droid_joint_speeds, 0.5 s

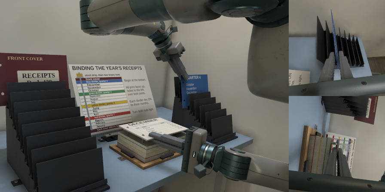R joints -23 0 -46 111 -94 -21 -13, 410 110 87, 93 37 0, 0 0 100, 4. L joints 83 10 -87 80 -75 54 -14, 621 -194 249, -9 -66 -74, -96 -15 25, 14. Torso joints 743. Base. Camera -177 580 383, 80 -57 -21, -56 -82 10

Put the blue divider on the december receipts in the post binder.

[-0.01, -0.01, 0.01, 0.00, 0.02, 0.01, -0.02, 0.89, 0.00, 0.00, -0.01, 0.01, -0.02, -0.01, 0.01, 1.00, 0.000, 0.000, 0.000, 0.000]
